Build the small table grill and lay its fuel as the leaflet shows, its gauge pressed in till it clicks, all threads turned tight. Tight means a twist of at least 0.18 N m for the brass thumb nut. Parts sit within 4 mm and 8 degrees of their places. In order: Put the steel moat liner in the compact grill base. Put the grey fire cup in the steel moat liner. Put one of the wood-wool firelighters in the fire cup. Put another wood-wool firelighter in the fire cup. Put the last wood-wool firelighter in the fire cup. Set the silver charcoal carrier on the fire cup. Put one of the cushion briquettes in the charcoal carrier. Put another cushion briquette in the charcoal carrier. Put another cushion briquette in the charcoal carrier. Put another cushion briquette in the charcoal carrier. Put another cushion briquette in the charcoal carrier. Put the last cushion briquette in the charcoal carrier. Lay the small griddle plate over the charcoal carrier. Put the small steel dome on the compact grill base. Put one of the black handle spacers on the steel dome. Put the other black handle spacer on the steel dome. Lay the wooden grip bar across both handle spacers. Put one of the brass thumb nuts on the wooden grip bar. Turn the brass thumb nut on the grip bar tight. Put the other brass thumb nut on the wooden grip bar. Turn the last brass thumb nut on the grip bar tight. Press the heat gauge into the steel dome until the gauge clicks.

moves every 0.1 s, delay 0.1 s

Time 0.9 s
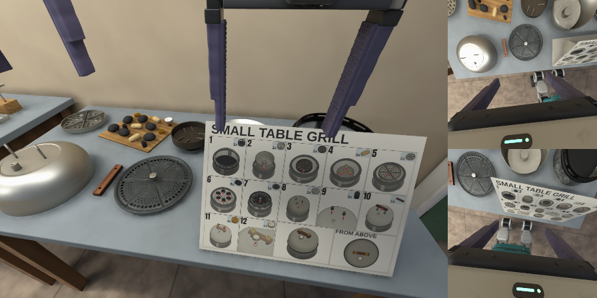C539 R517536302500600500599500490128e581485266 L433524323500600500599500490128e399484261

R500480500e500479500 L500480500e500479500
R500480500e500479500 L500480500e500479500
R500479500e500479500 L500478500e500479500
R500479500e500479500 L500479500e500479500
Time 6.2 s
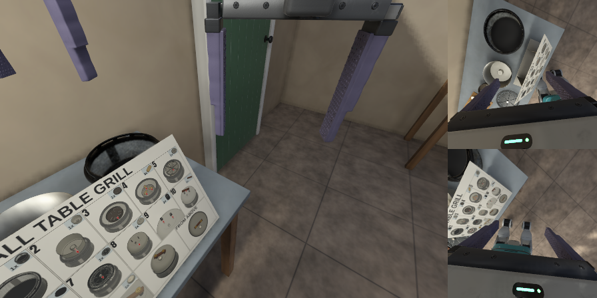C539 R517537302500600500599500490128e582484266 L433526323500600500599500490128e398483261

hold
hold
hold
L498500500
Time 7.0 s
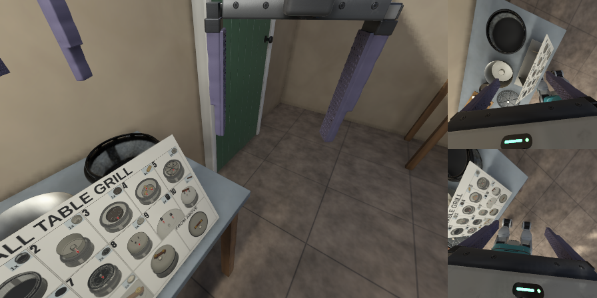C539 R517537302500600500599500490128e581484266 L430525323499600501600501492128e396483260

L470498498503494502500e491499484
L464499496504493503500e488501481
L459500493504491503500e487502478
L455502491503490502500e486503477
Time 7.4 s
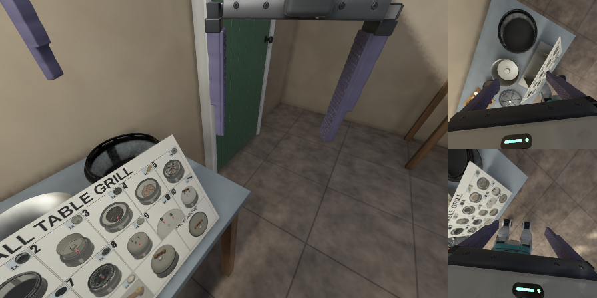C539 R517537302500600500599500490128e581484266 L417525322496600506600504502128e393483253

L452504489503490502500e485505476
L450507487503490502500e484508474
L449511484502490502500e484511473
L449515481502490501500e483514473
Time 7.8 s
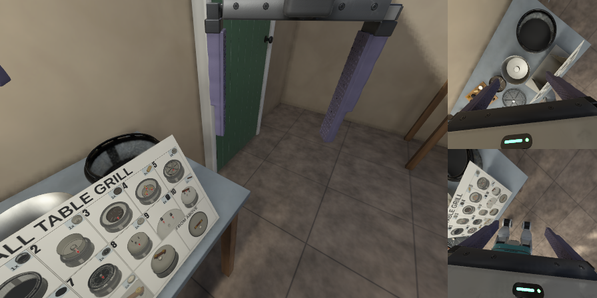C539 R517537302500600500599500490128e581484266 L396527317493599510598506517128e386486242

L450520479501491500500e483517473
L453526478500492499500e483519475
L457531478499493499500e483522476
L462536479499494498500e484525478
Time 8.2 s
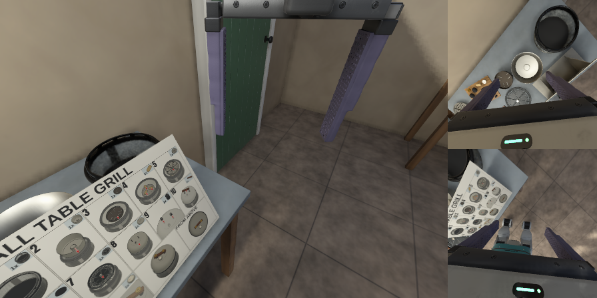C539 R517537302500600500599500490128e581484266 L375535309492599511595504530128e378493230

L469541480498495497500e485527481
L475544482498497497500e485529485
L482547486497499497500e486530489
L489549490497501497500e488530493
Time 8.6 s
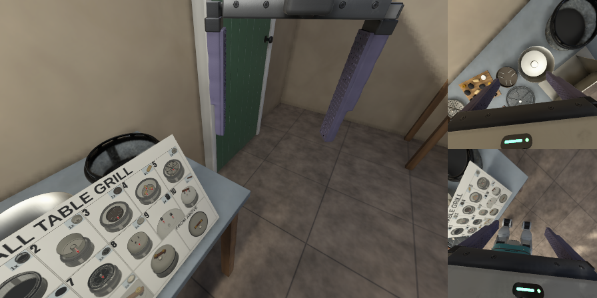C539 R517537302500600500599500490128e581484266 L362550301495599509593501537128e371506222

L495549493497503497500e489531496
L501547497497504497500e490531500
L507545500497506498500e492528503
L511542504497508498500e493527507
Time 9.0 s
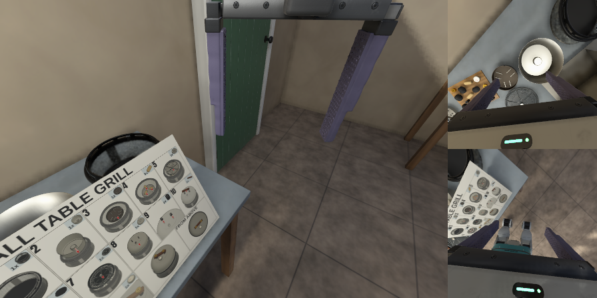C539 R517537302500600500599500490128e581484266 L358574297502600505594497533128e366519220

L514538506498509499500e494526509
L517535508498509499500e495524510
L518531509499509500500e497518512
L518526510499510500500e498514513
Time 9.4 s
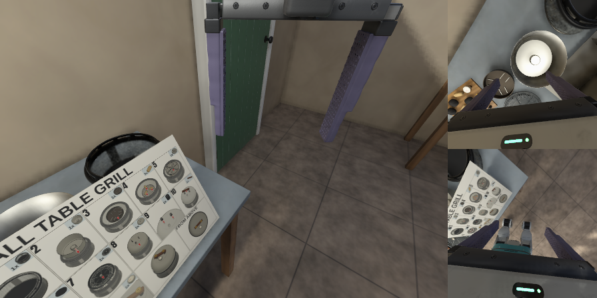C539 R517538302500600500599500490128e582484266 L364591299505600502598495521128e363531224

L518523510499510501500e498515514
L517519511500509501500e498514513
L516516510500509501500e499509511
L514513508500508501500e499506511
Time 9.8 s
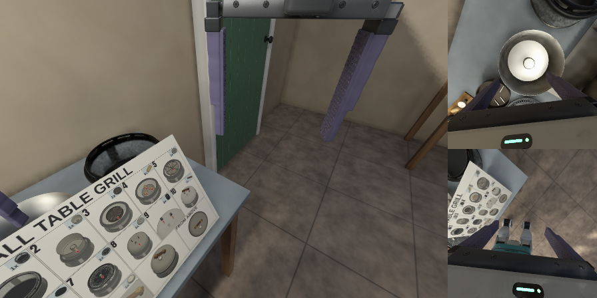C539 R517537302500600500599500490128e581484266 L372601304503600500600497507128e362537229

L513510507500507502500e500504510
L510508507500506502500e499503508
L508506506501505501500e499503507
L506504504501504501500e499502504
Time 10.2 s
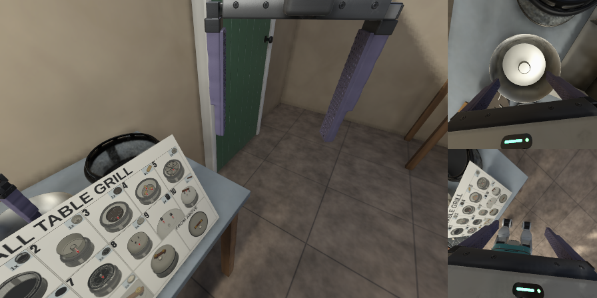C539 R517537302500600500599500490128e581484266 L377606307501600499600499495128e362539234

L504502503500503501500e500501504
L502502501e500500503
L501501500e500500500
L500500500e500500499
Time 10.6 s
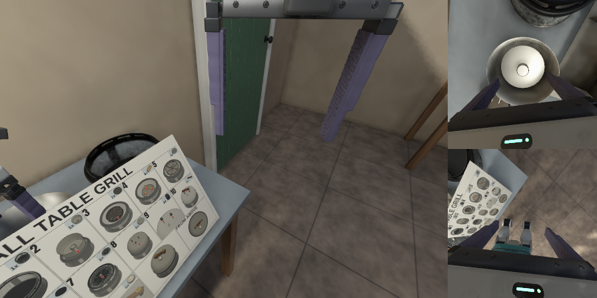C539 R517537302500600500599500490128e581484266 L379607309500600500600500491128e363539236

Le500500499
hold
L500500500500500500460
L500500500500500500460
L500501499500500500460
L500501499500500499460
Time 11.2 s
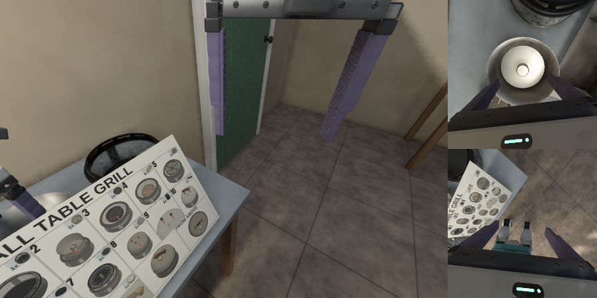C539 R517537302500600500599500490128e581484266 L379607309500600500600500491122e363539236

L500501499500500499472
L500501500
L501502500
hold
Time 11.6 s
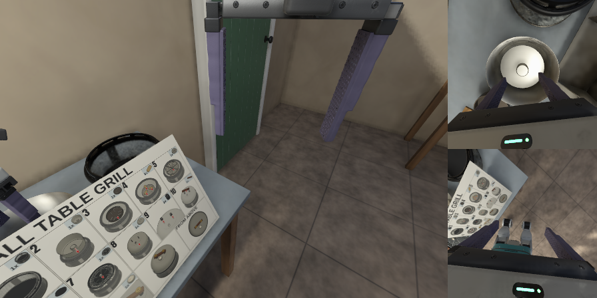C539 R517537302500600500599500490128e581484266 L379608309501600500600499491087e363539235

L500505499
L500520499
L500534500
L500541501
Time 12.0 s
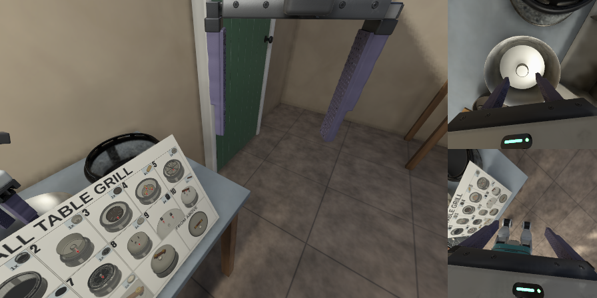C539 R517537302500600500599500490128e581484266 L380612308501600500600499491072e362539235

L500541500
L500541500501501500500
L500537500
L500523500
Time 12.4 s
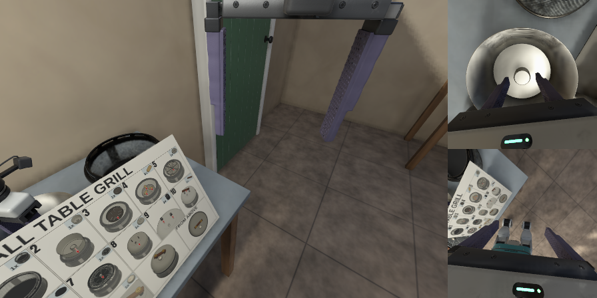C539 R517537302500600500599500490128e581484266 L380630308501600500600499490072e363540239

L500509500
hold
hold
L500499501500500500460
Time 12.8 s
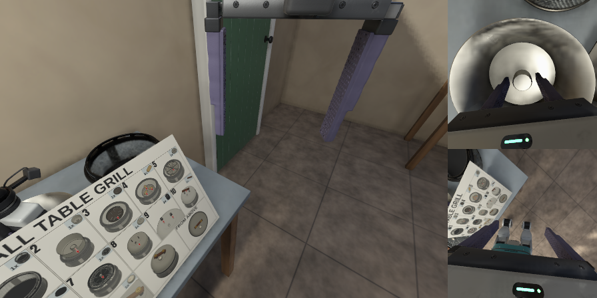C539 R517537302500600500599500490128e581484266 L380636308501600500600499490072e363541240

L500499501500500500460
L501500500500500500460
L500500500500500500460
L500500500500500500480
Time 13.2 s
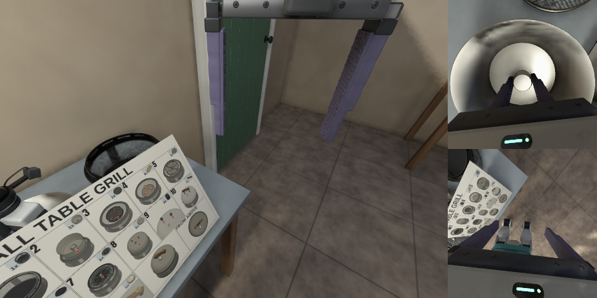C539 R517537302500600500599500490128e581484266 L380636308501600500600500490049e363541240

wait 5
L500487501
L501473502
L502458504
L503449504
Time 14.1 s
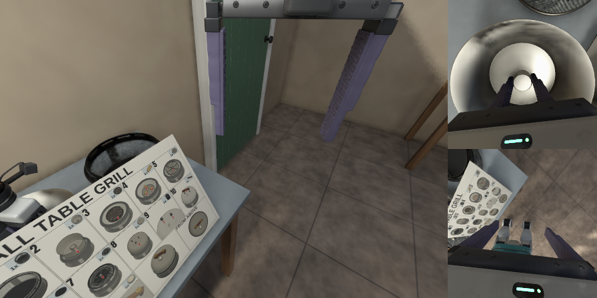C539 R517537302500600500599500490128e582484266 L380631309500600500600500490049e363540239

L503444505
L504446507
L508453516
L514462525500499500500
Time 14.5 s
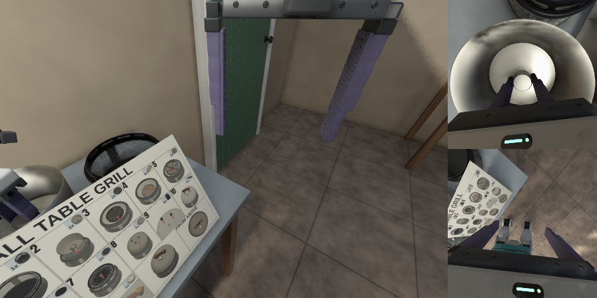C539 R517537302500600500599500490128e581484266 L381608311500600500600500490049e363539238

Re501500500 L520477536e509499541
L524491544e513498548
L525496548e518498550
L526499548e522498548
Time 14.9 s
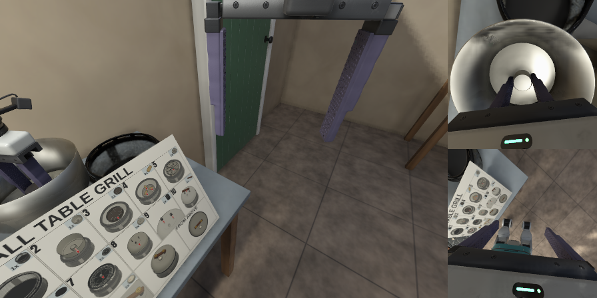C539 R517537302500600500599500490128e581484266 L389597326501600500600499491049e367539254

L526498548e525498547
L526497548501499500500e529498545
L526498547e533498544
L526498548e538495542
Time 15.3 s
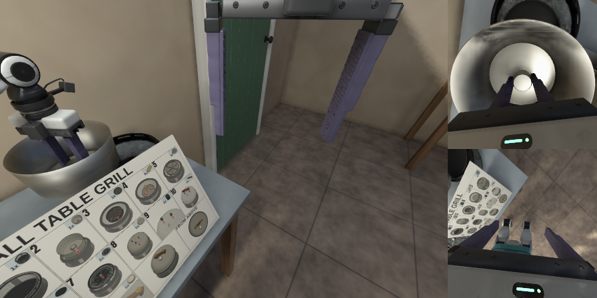C539 R517537302500600500599500490128e581484266 L400597346501600499600499492049e378538275

L526499548
L524499546
L519505537
L514510526
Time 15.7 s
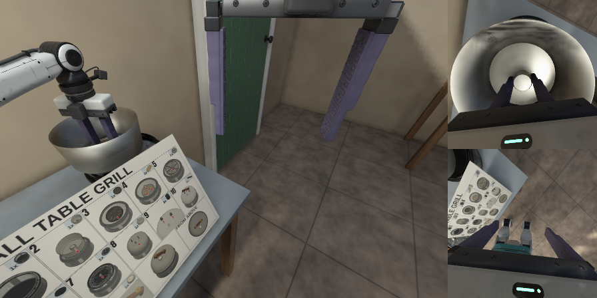C539 R517537302500600500599500490128e581484266 L411596366501600499600499492049e397536293

L506508514
L501503505
hold
L500499499500499500500
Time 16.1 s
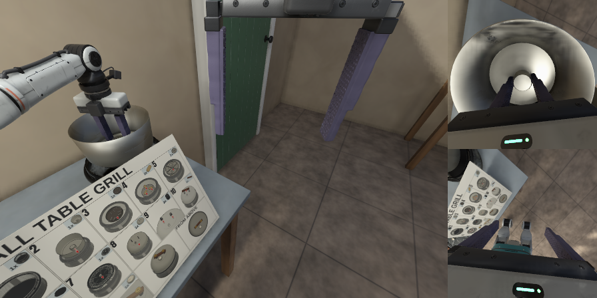C539 R517537302500600500599500490128e581484266 L415599374500600500600500492049e407537299

hold
hold
hold
Le500496500
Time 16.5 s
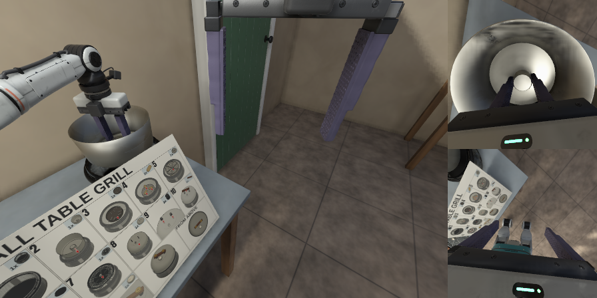C539 R517537302500600500599500490128e581484266 L415599374500600500600500493049e406537299

hold
Le499492498
hold
hold
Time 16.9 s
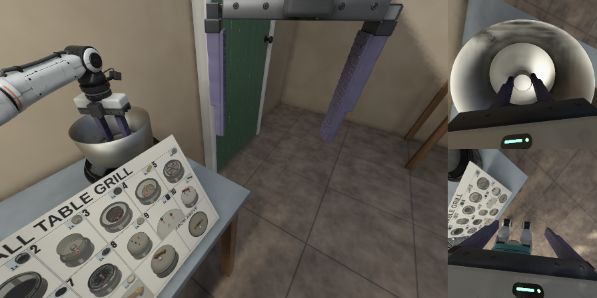C539 R517537302500600500599500490128e581484266 L415600373500600500600500493049e406536299

hold
L499511500
L499524500
L500533500
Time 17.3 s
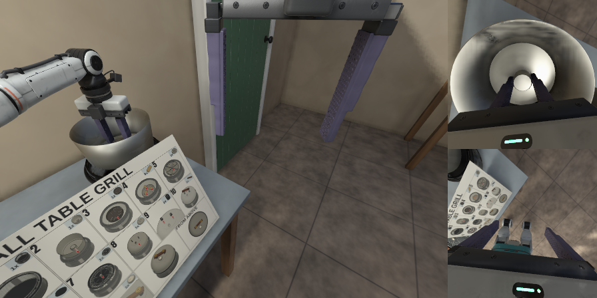C539 R517537302500600500599500490128e581484266 L415603374500600500600500493049e406536299

L500536500
L500539500
L500542500
L500545500e509519503
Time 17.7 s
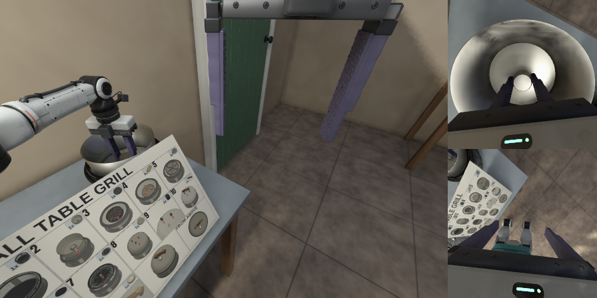C539 R517537302500600500599500490128e581484266 L415620374501600500600499493049e407544299

L501543500
L500527500
L500510500
hold
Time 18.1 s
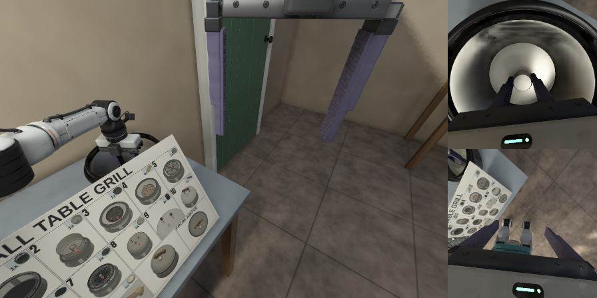C539 R517537302500600500599500490128e581484266 L415635374501600500600499493049e411552300

L500501500
hold
hold
L500502500500500501519
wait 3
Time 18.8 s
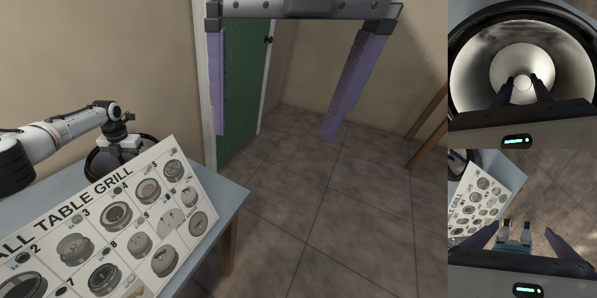C539 R517537302500600500599500490128e581484266 L415635374500600500600500493049e412552300

hold
hold
L500493500
L500482500
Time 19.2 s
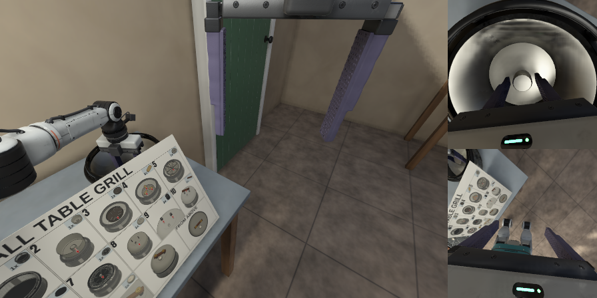C539 R517537302500600500599500490128e581484266 L415635374500600500600500493068e412552300

L498467498
L494453493500498500500
L491445488500497499460
Re501500500 L488443484500496499460e472471485
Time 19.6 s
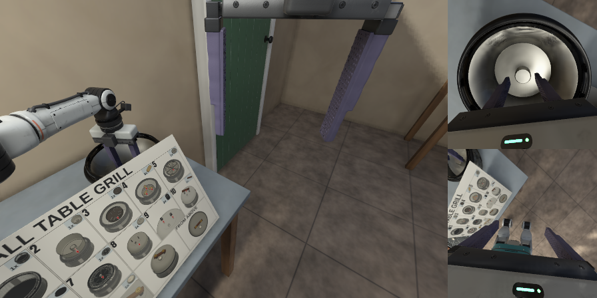C539 R517537302500600500599500490128e581484266 L414622372499600500600501494068e405546298

L483453477500494500460e468475479
L477468468499492500466e464485473
L470484458499489500500e458494463
L464494451499487499500e456499455
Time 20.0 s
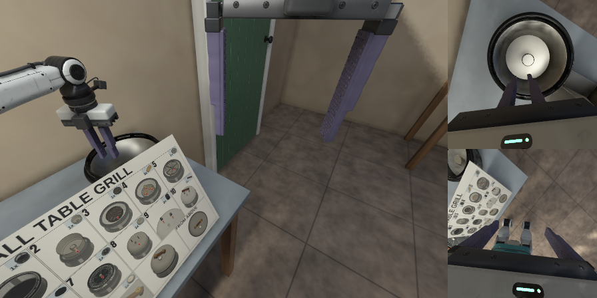C539 R517537302500600500599500490128e581484266 L408603365499600501600501501028e390536289

L460501447499486499500e458503448
L460504446499486499500
L461507446499486500500
L461512446499486500500
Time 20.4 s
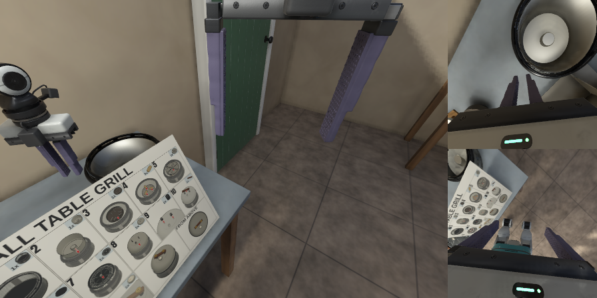C539 R517537302500600500599500490128e582484266 L392601343500600501598500520022e372537267

L460515447499486500500
L460516447499486499500
L461516447499486499500
L461515447499487500500e497505446
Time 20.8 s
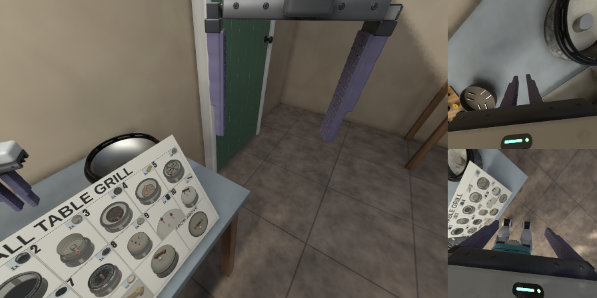C539 R517537302500600500599500490128e582484266 L373607317500600501590500543022e363540242

L463515449499487500500e501506450
L466516453500488500500
L473517464500491500500
L483519477499494500500
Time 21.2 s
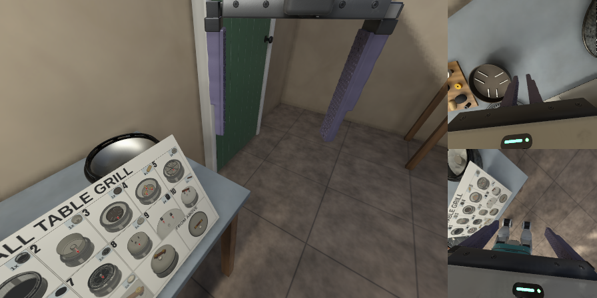C539 R517537302500600500599500490128e581484266 L357613295500600501580499559022e363542220

L492515489
L497507496
hold
L500500500
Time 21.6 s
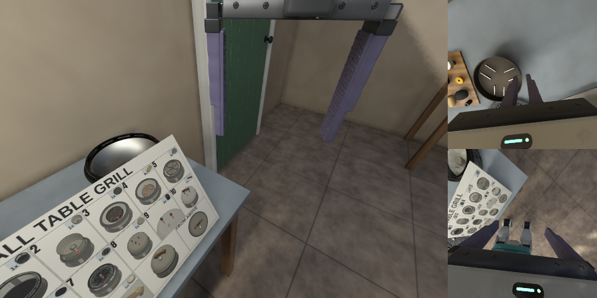C539 R517537302500600500599500490128e581484266 L352619289501600500577499564022e364541215

hold
L500501499
L500503497
L500509497
L500518498
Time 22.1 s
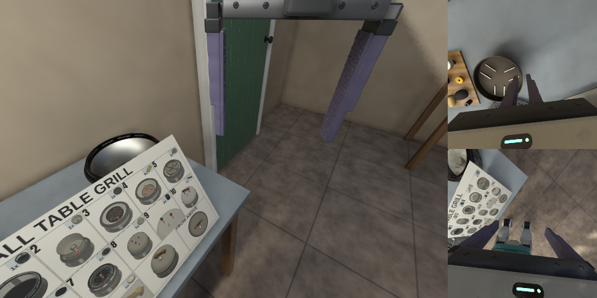C539 R517537302500600500599500490128e581484266 L352621288500600500577500564022e364541215

L500519500
L500512501
hold
hold
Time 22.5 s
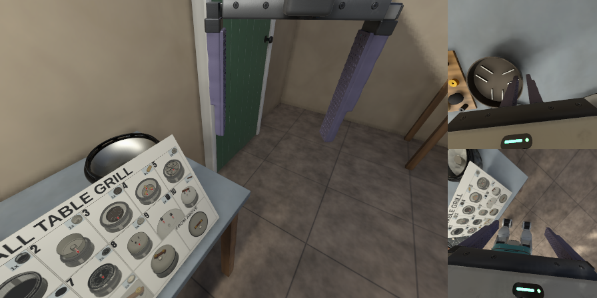C539 R517537302500600500599500490128e581484266 L352627288500600500577500563022e363541216

L500500499500499501478
hold
L500500500500500500500
hold
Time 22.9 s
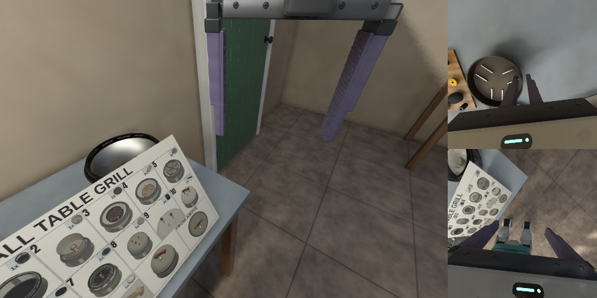C539 R517537302500600500599500490128e581484266 L352627288500600500577500564022e363541215

hold
hold
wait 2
L502488502500502500500
L505476505500505500500e500502500
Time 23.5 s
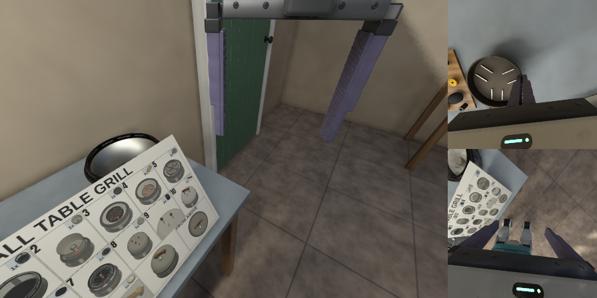C539 R517537302500600500599500490128e581484266 L352626288500600500577500564004e364541215

L512472513500513500500e499503507
L520473522500521500500e497500518
L524476527499526501500e497499524
L525479527499526501500
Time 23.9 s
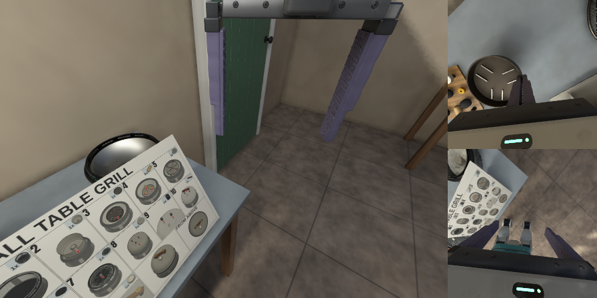C539 R517537302500600500599500490128e581484266 L359615295500600500590500544004e363542218

L525480527500526500500
L525480527500526500500
L524479527500526500500
L524479527500526500500
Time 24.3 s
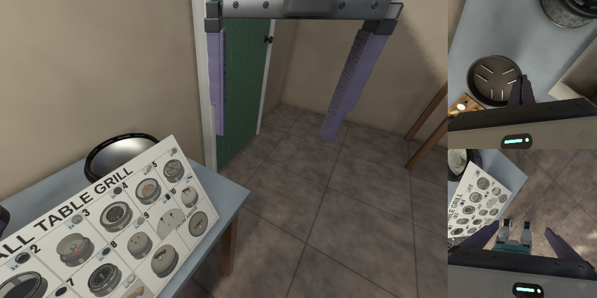C539 R517537302500600500599500490128e581484266 L369606306500600500600500506004e362541230

L524480527500526500500
L525480527500526501500
L525479527501526501500
L524480526501526501500
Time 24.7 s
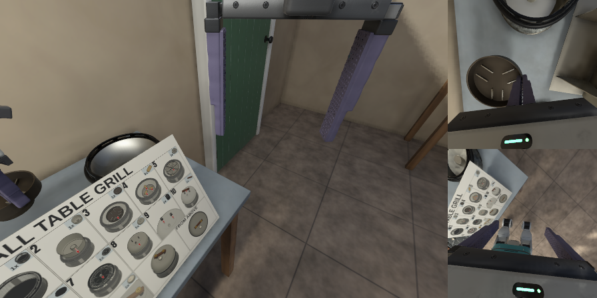C539 R517537302500600500599500490128e581484266 L380598318500600499594500466004e364539244

L524480526501526500500
L524481527500526500500
L524487527500525501500e513490530
L525494527501525501500
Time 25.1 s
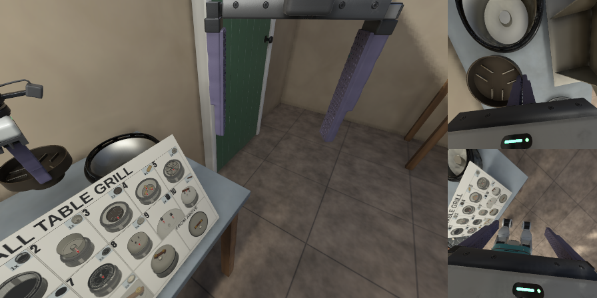C539 R517537302500600500599500490128e581484266 L391590330501600499574499432004e368537258

L524497527501526501500
L524499527501526500500
L524500527501526500500
L524502526501526501500
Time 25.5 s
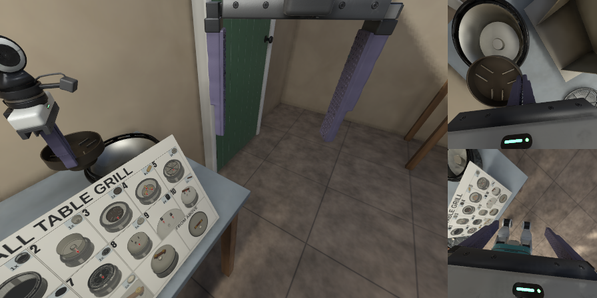C539 R517537302500600500599500490128e581484266 L401589341501600499542499409004e375534271

L523512526501525501500
L522525524501523500500
L518538520501519500500
L514543516502515500500e511511512
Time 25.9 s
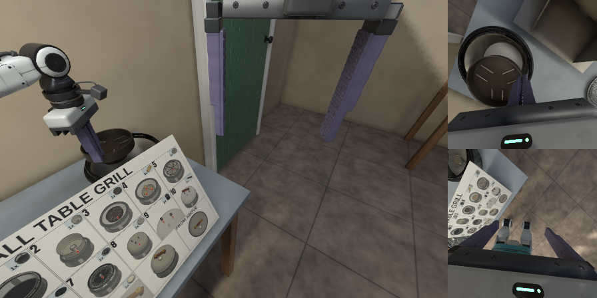C539 R517537302500600500599500490128e581484266 L411597352500600499507499400004e383535282

L507538509501508500500
L502529503501502500500
L500516500
hold
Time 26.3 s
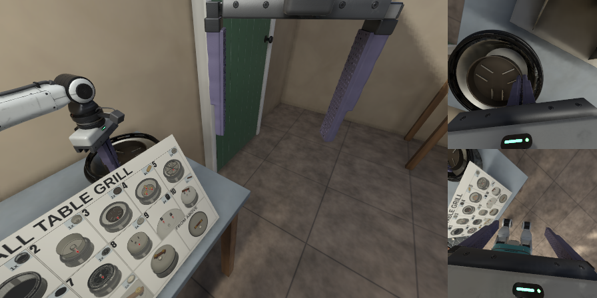C539 R517537302500600500599500490128e581484266 L414612355500600499496499400004e387540286

hold
hold
hold
L500509500501500500500
L500519500501501500500
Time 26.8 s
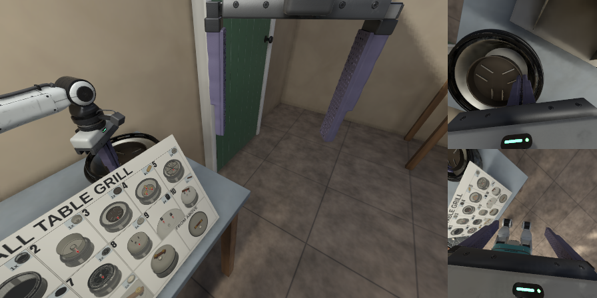C539 R517537302500600500599500490128e581484266 L414612355500600500497500400004e387541286

L500526500
L500527500
L500519500
L500508500
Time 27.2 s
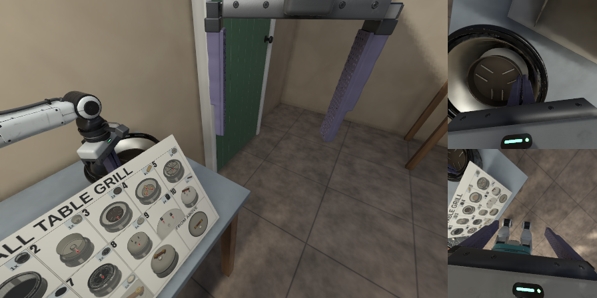C539 R517537302500600500599500490128e581484266 L414623355500600500496500400004e387545286

hold
hold
hold
L499502500499500500513
